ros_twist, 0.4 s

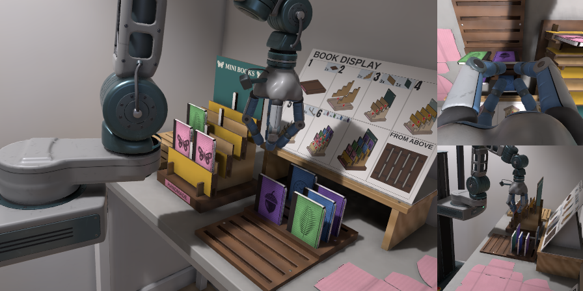R 513 -99 218, 0 1 -100, 59 81 0, 27, tips 0 -23 158, 22 0 158, 0 23 157, -23 0 157. Base. Camera 2 -690 492, 50 79 -36, 86 -51 8

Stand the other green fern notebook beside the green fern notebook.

twist: {linear: {x: 0.055, y: -0.181, z: -0.120}, angular: {x: 0.01, y: 0.02, z: 0.03}}
gripper: {position: 0.027}
thumb: {thumb_x: 0.000, thumb_y: 0.000, thumb_z: 0.000}
index: {index_x: 0.000, index_y: 0.000, index_z: 0.000}
middle: {middle_x: 0.000, middle_y: 0.000, middle_z: 0.000}
ring: {ring_x: 0.000, ring_y: 0.000, ring_z: 0.000}
cmd_vel: {linear: {x: 0.000, y: 0.000}, angular: {z: 0.000}}
